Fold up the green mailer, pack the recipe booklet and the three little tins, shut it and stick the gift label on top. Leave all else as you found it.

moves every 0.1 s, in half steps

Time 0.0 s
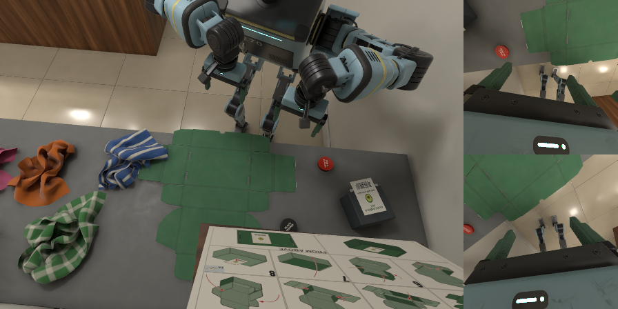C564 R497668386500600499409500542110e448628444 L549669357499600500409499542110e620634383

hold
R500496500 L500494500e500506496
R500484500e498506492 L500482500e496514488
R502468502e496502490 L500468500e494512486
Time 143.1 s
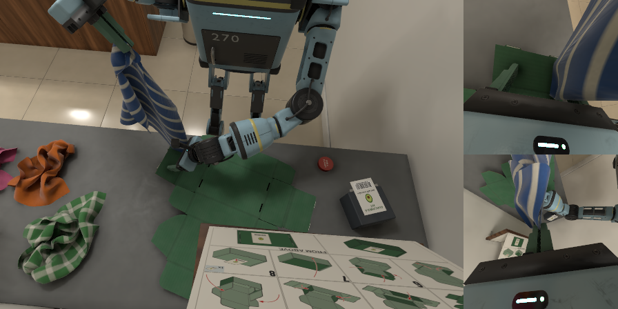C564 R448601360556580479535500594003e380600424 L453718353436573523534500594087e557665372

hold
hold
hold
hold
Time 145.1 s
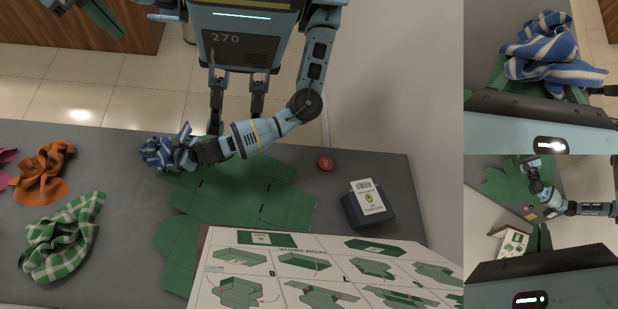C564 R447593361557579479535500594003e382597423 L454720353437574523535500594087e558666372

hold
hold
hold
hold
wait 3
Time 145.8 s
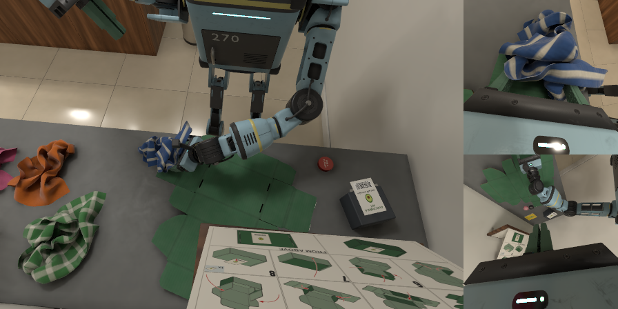C564 R447593360557579479535500594003e382597423 L454720353437574523535500594087e558665372

R496544499500500502540
R494590499501500504540e472536517
R492610499503500504540e469544521
R490606500503498504540e473544519
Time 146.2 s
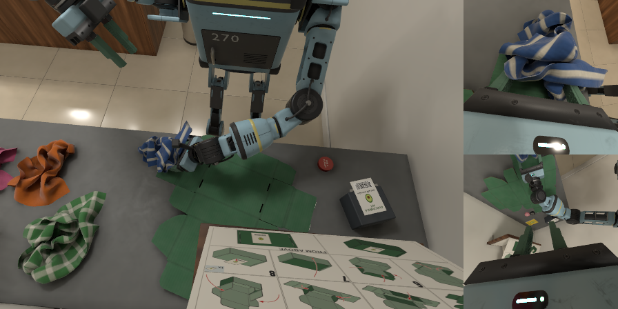C564 R445612360555581480535500594041e377603426 L453720353437574523535500594087e558665372

R492608499503498504540e476546514
R492606499501500504540e479540518
R492610499501500506540
R492608501501500506527
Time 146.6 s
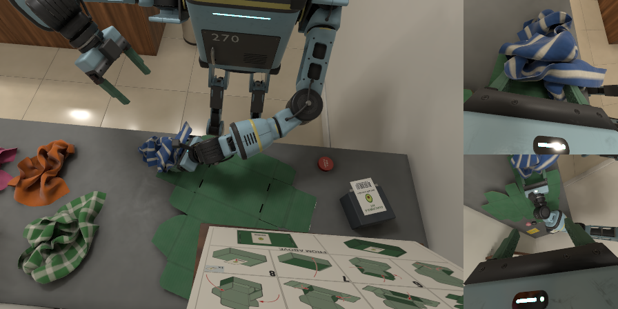C564 R444635360552583481535500594099e373613429 L454720353437574523535500594087e558666372

R492606499501500504500
R490606500503498504500 L502502498500500500497
R492606499503498504500e491528508 L509504492500498500500
R492608499501500504500 L516504489502496500500
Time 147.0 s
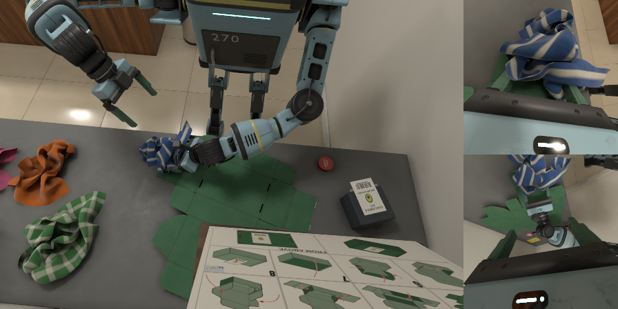C564 R442658360550585482534500594104e370620431 L455721352437574522534500594084e558666372

R492606501501500504500 L520506487
R492608501503500506500 L518510489
R492606499 L511518494
R494606499501498504500e501522492 L504524499
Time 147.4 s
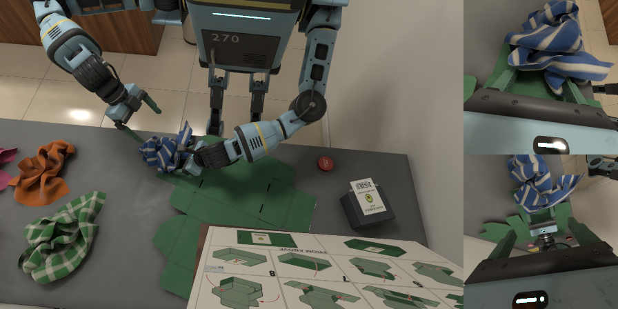C564 R440681359548586483534499594104e369627431 L458722350436574523533500594084e561667372

R494608501501498506500e504520487 L502534500
R496608499501500506500e507524481 L502542500
R497610496501500504500e508528476 L502544500
R498608498503500504500 L502544500499500494500
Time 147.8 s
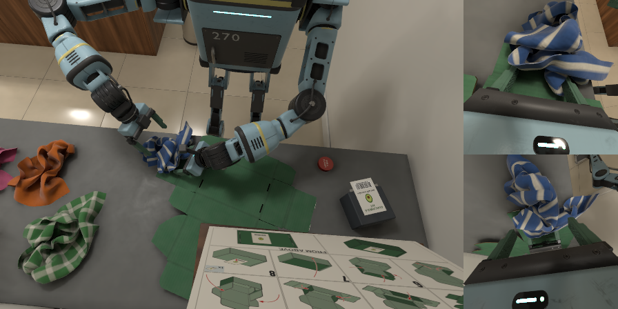C564 R440704360545588485533500594104e371632427 L458722350435572523533500594084e560668373

R497592496501500504500
R499578496501500504500
R499568494
R501554494
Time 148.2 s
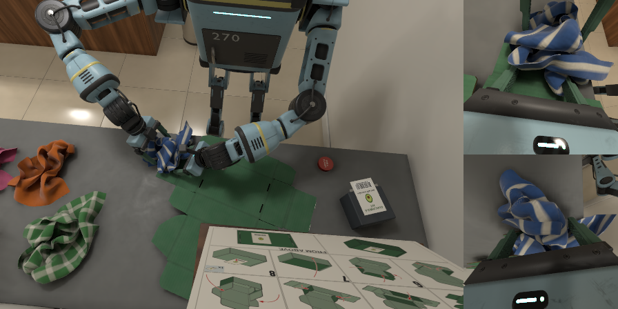C564 R441721360543589485533500594104e373638422 L458722350435572523533500594084e560668373

R501532494
hold
hold
R496508499504500499460
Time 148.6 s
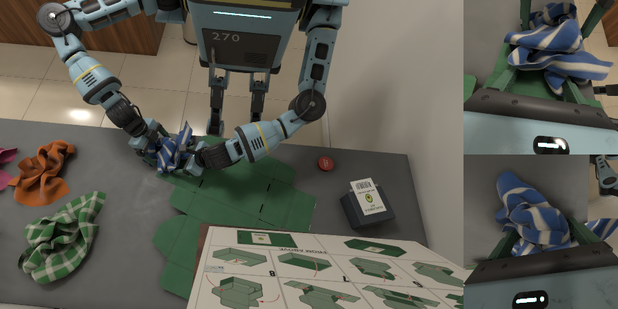C564 R441722359542589484533501594104e374640421 L458722350435572523533500594084e560668373

R496506499504500499460
R498506498504500499460
R498508500504500499490
R498508500504500499490
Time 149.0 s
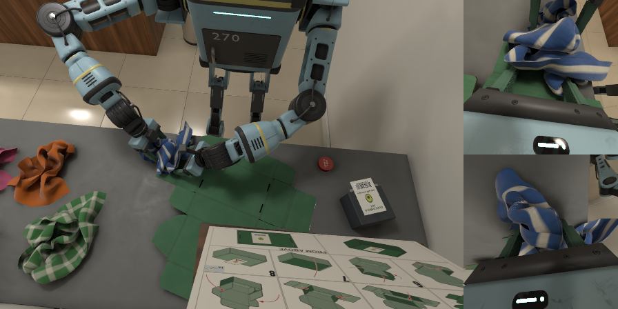C564 R441722359543589484533501594074e374640421 L458722350435572523533500594084e560668373

R496506499504500499490
R496508499504500499490
R498508500504500499490
R498508500504500499490
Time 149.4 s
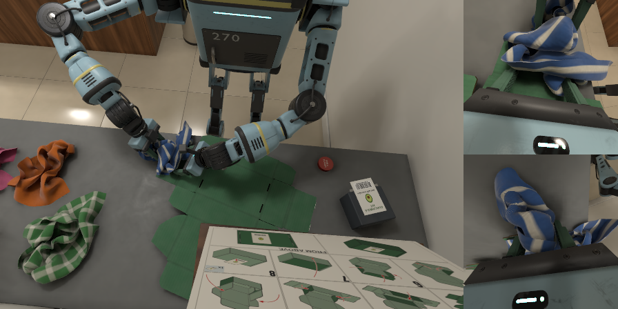C564 R441722359543589484533502594052e374640421 L458722350435572523533500594084e560668373

R498508500504500499490
R498508500504500499490
R498508500504500501490
R498508500504500501490
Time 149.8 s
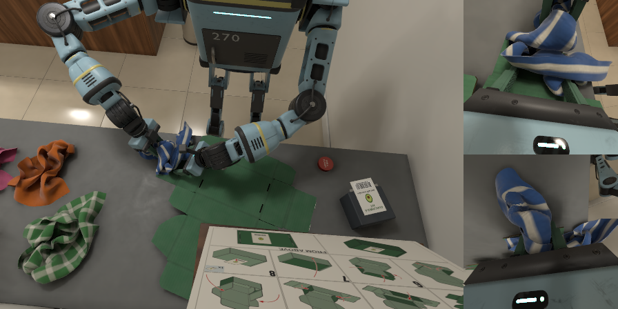C564 R441722359542589484533501594033e374640421 L458722350435572523533500594084e560668373

R498508500504500499490
R496508501504500499490
R496508499502500500490
R496508499502500500490
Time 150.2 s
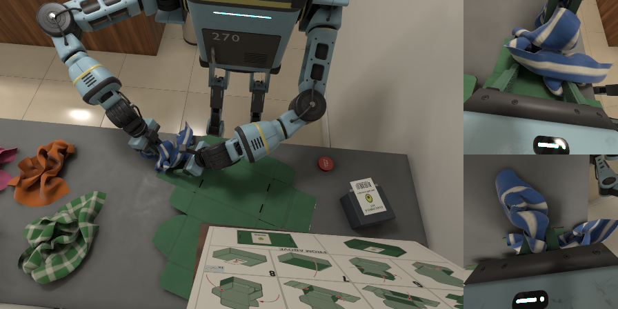C564 R441722359543589484533501594018e374640421 L458722350435572523533500594084e560668373

R498508498504500499491
R498508498504500499491
R498508498502500500493
R498508498502500500493
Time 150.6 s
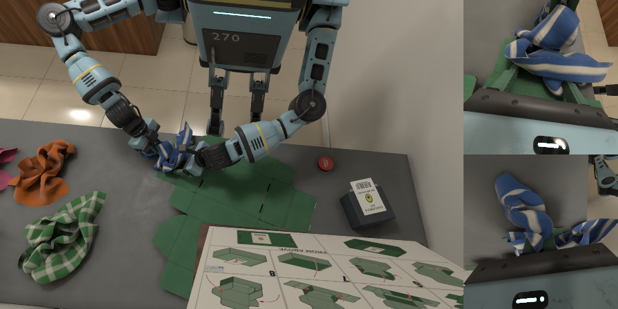C564 R441722359543589485533500594011e374640421 L458722350435572523533500594084e560668373

R496510499502500500495
R496510499502500502495
hold
hold
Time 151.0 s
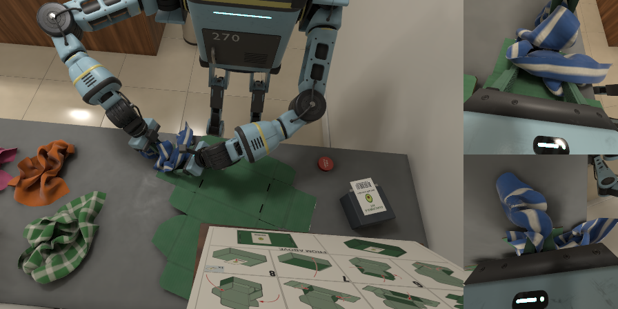C564 R441722359543589485533500594008e374640421 L458722350435572523533500594084e560668373

R495508497
hold
R499492496500500498500
R504464497499500494500e494482511
R509440494499500492500
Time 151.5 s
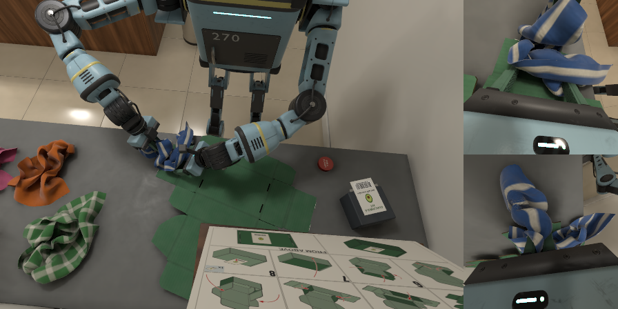C564 R442717360545588484533500594008e373638422 L458722350435572523533500594084e561668373

R513432494499500492500
R517438495499500492500
R523438492496500490500
R529440491496500490500
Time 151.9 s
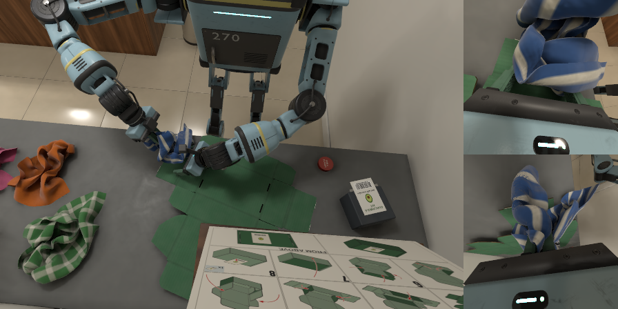C564 R447703359550585482533500594007e372634425 L458722350435572523533500594084e560668373

R533442490499500492500
R535446490499500492500
R537446490498500490500e506480489
R527458491499500492500
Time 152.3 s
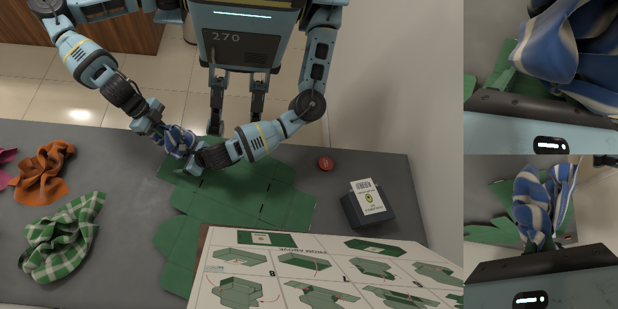C564 R455690358555582481533500594007e373631423 L458722350435572523533500594084e560668373

R509482494
R499498496500500498500
R497502494
hold
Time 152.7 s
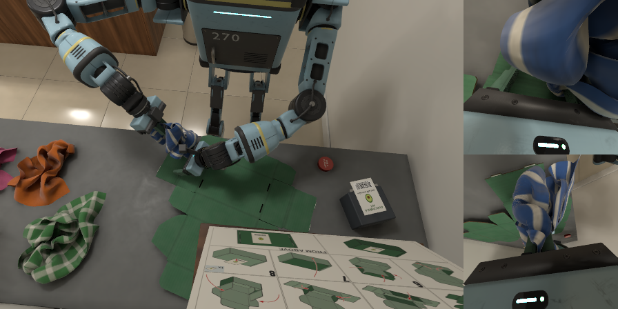C564 R456689358555581481533500594007e373630423 L458722350435572523533500594084e560668373

hold
hold
hold
hold
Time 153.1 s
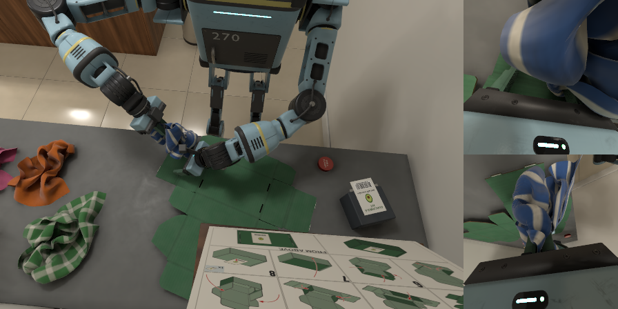C564 R456689358555581481533500594007e373630423 L458722350435572523533500594084e560668373

R507480493
R516456489
R522446488
R522454488
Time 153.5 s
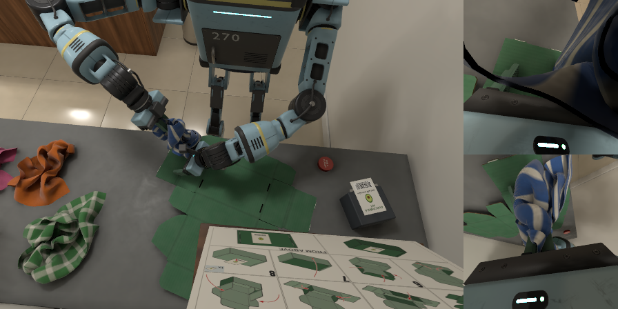C564 R460680357555581481533500594007e374627421 L458722350435572523533500594084e560668373

R512472490
hold
hold
hold
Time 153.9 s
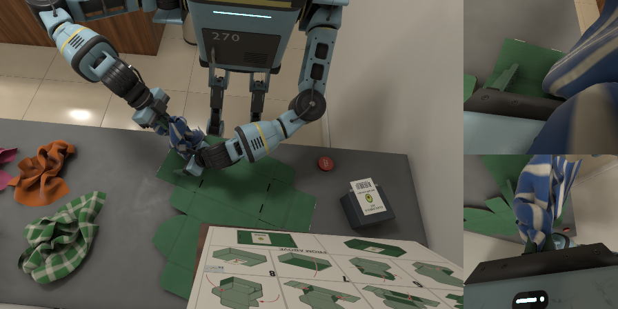C564 R461678357555581481533500594007e375626419 L458722350435572523533500594084e560668373

hold
hold
R495506495
R495506493
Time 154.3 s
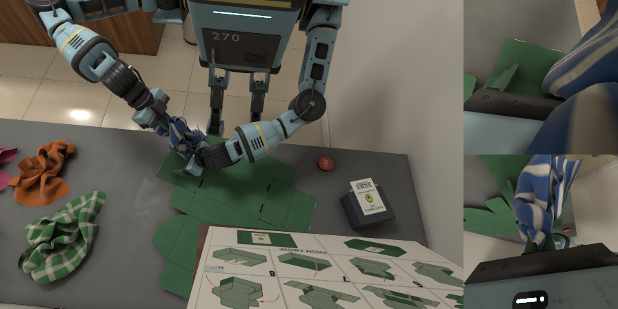C564 R461678357555581481533500594007e375626420 L458722350435572523533500594084e560668373

hold
hold
hold
hold
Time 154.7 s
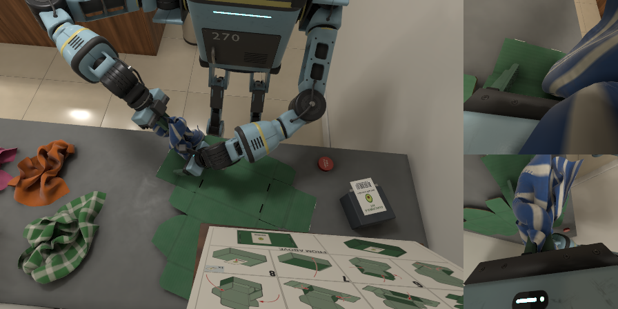C564 R460678356555581481533500594007e375626419 L458722350435572523533500594084e560668373

hold
hold
R491460497
R488422498
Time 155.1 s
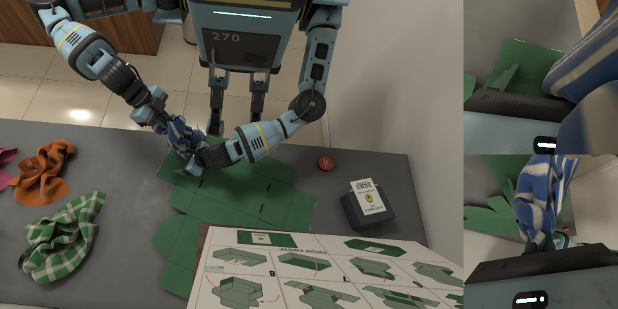C564 R460672357555581481533500594006e374625420 L458722350435572523533500594084e560668373

R489438498e498474511
R495480495
hold
hold
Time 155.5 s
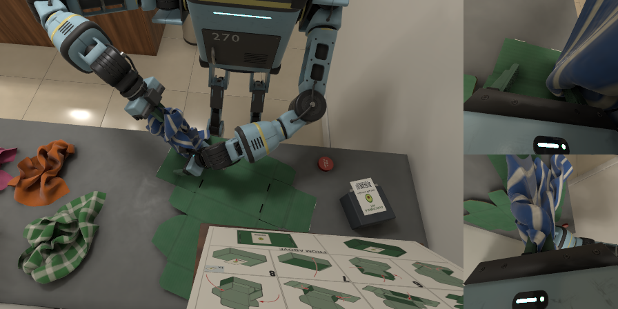C564 R459667357555581481533500594006e374622421 L458722350435572523533500594084e561668373

hold
hold
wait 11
R491460497
R488426498
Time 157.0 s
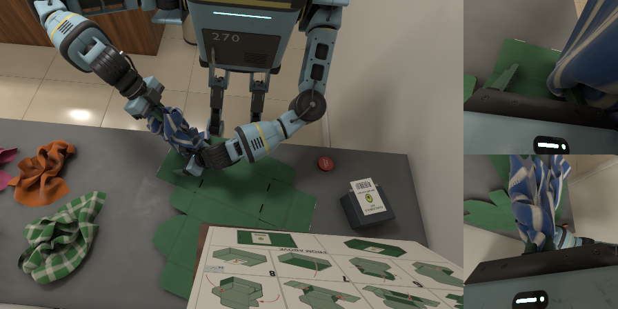C564 R459664357555581481533500594006e374621422 L458722350435572523533500594084e561668373

R491440497500500500490
R495480497
R497498494
hold
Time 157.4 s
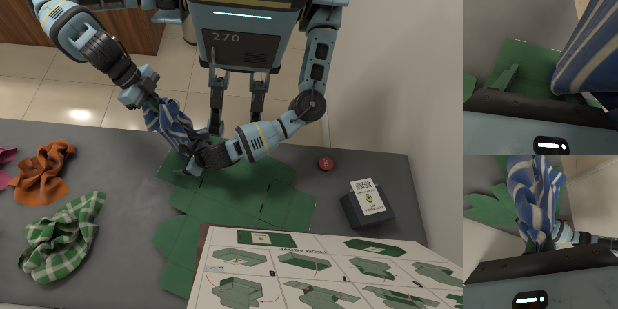C564 R458656357555581481533500594005e374619422 L458722350435572523533500594084e560668373

hold
hold
hold
hold
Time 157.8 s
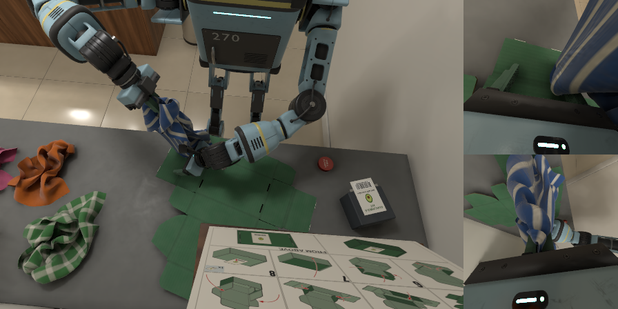C564 R458656357555581481533500594005e374619422 L458722350435572523533500594084e560668373

hold
R491460495
R488426498
R489438498
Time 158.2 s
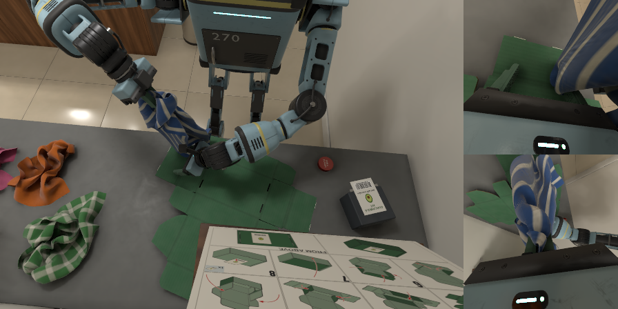C564 R457649358555581481533500594005e374617423 L458722350435572523533500594084e561668373

hold
R495494493
Re500492502
hold
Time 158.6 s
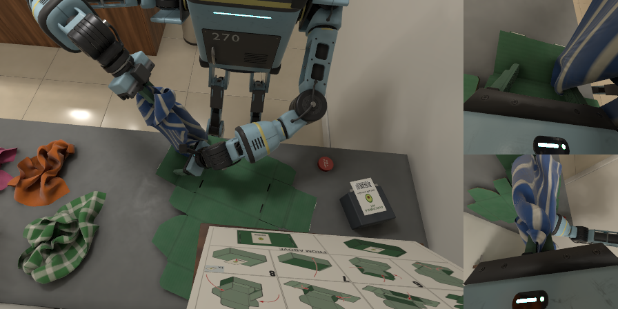C564 R457646358555581481533500594005e375616423 L458721350435572523533499594084e561668373

hold
hold
hold
hold
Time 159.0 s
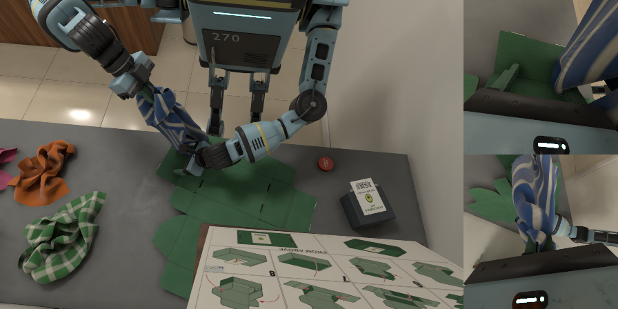C564 R457646358555581481533500594005e375615423 L458721350435572523533499594084e561668373

R495490495
R491456497
R488426498
R488440498
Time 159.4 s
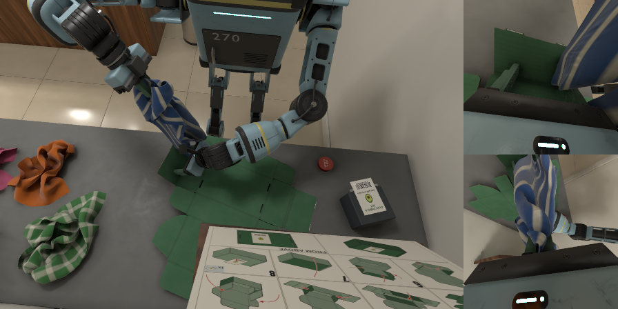C564 R456639358555581481533500595005e375613423 L458721350435572524533499594084e561667372

R491472495
hold
hold
hold
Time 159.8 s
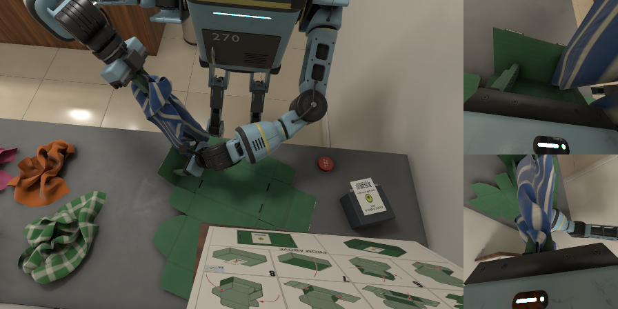C564 R456637358555581481533500595005e376613423 L458720350434571524533499594084e561668373

hold
hold
hold
hold
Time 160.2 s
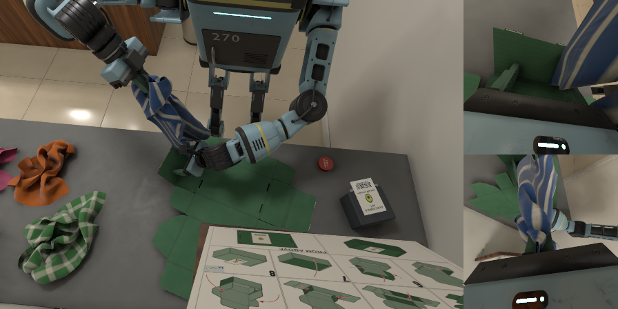C564 R456636358555581481533500595005e376613423 L458720350434571524533499594084e561668373

hold
hold
hold
hold
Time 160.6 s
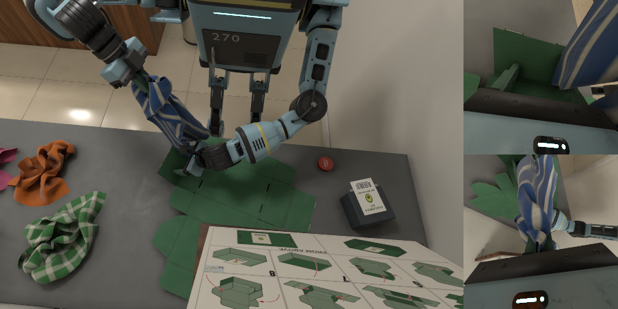C564 R456636358555581481533500595005e376613423 L458720350434571524533499594084e561668373

hold
hold
hold
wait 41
R474530512500504498500 L503536504
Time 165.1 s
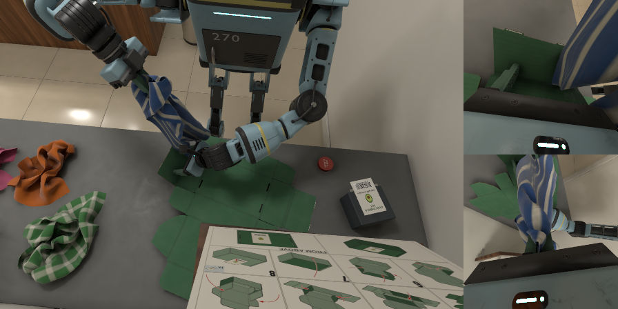C564 R456636358555581481533500595005e376613423 L458720350434571524533499594084e561668373

R455568532500506498500 L506512501
R441582546502506498500 L519486495e518472487
R440580555502506498500 L530450485495500495516
R441578561500506500500 L550458473494500489500
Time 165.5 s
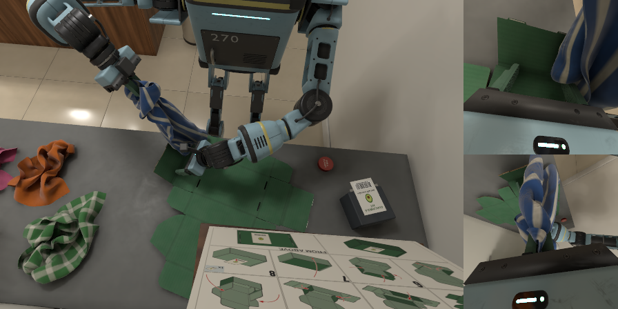C564 R445651366556580477537500593005e368623438 L462716348437574522533500594086e565663370

R441578562500506500500 L561486467492502479500
R442576564502506500500 L564498461492502475500
R446576566502506498500 L564498461492502475500
R452578567500506498500 L567500463492502475500e514462489
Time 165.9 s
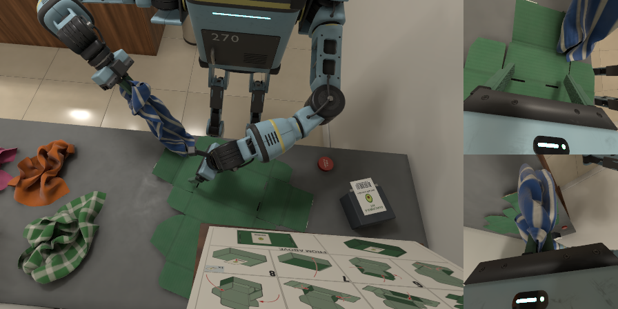C564 R433667379556579474542500591005e364633460 L475714340450585518534500594100e570656367

R457580568500506498500e509538604 L563500465492502475500
R460584563500508500500e516534595 L539500477495502485500
R461588559502508500500e520528586 L513502494
R464588551500506498500e521516576
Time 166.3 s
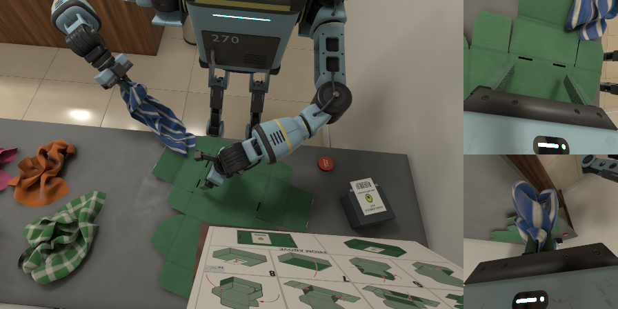C564 R424685393555578471546500589005e368640481 L484713336460591515535500594100e572651366

R467596546500506498500e520512561
R470602539500506500500e515506542
R473604531500508500500e510504521
R477590522500508500500e501494508
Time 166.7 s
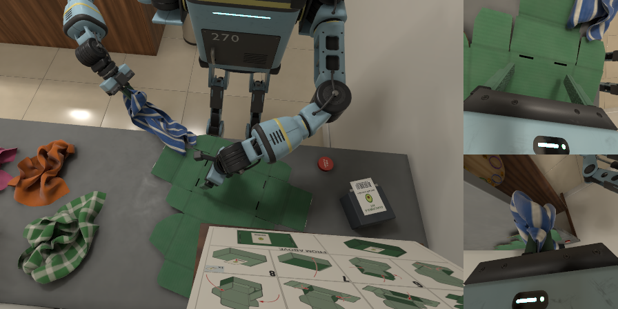C564 R417706401555577468551500586005e371642491 L484713336460591515535500594100e571651366

R483576517500506500500e495486493
R489544510500504500500e494486489
Re497494496
hold
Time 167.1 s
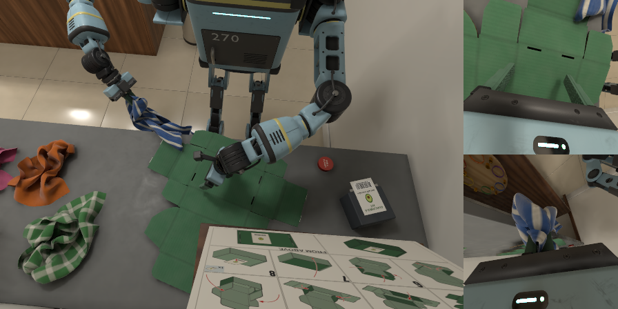C564 R415716403554577466553500585005e370640489 L484713336460591515535500594100e571650366

R500500500
hold
hold
R502498502
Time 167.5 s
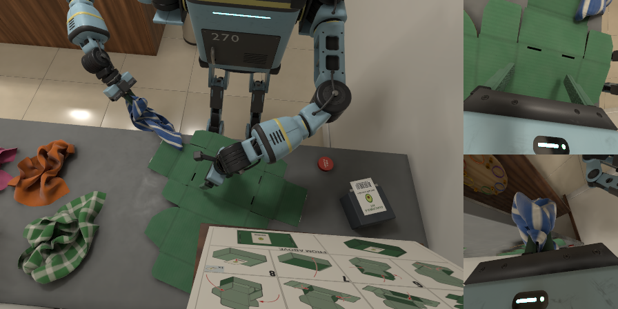C564 R415716403554577466553500585005e370640489 L484713336460591515535500594100e571651366

R503496504
hold
hold
hold
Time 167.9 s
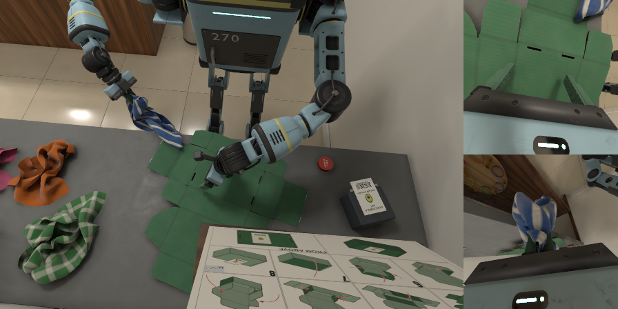C564 R415715403554577466553500585005e370640490 L484713336460591515535500594100e571651366

hold
hold
hold
hold
